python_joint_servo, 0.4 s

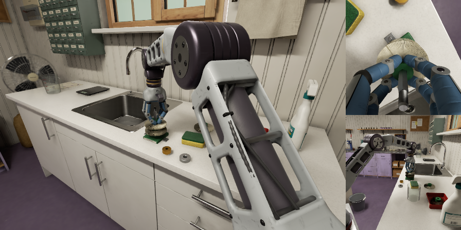R joints -6 40 62 1 78 -93, 987 76 89, 0 1 -100, -17 99 1, 1, tips 19 -9 146, 18 8 147, -18 10 146, -18 -11 147. Torso joints 311. Base. Head -14 24. Camera 331 167 407, 88 -23 -41, -25 -97 0
arm.servo_j([-0.108, 0.700, 1.080, 0.011, 1.362, -1.631])
arm.gripper.move(0.001)
arm.move_thumb(0.019, -0.009, 0.146)
arm.move_index(0.018, 0.008, 0.147)
arm.move_middle(-0.018, 0.010, 0.146)
arm.move_ring(-0.018, -0.011, 0.147)
torso.move(0.311)
base.move(0.000, 0.000, 0.000)
head.move(-0.253, 0.423)

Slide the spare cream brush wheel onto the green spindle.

arm.servo_j([-0.109, 0.698, 1.085, 0.011, 1.361, -1.631])
arm.gripper.move(0.020)
arm.move_thumb(0.018, -0.020, 0.146)
arm.move_index(0.018, 0.021, 0.146)
arm.move_middle(-0.018, 0.021, 0.146)
arm.move_ring(-0.018, -0.021, 0.146)
base.move(0.000, 0.000, -0.001)
head.move(-0.250, 0.423)
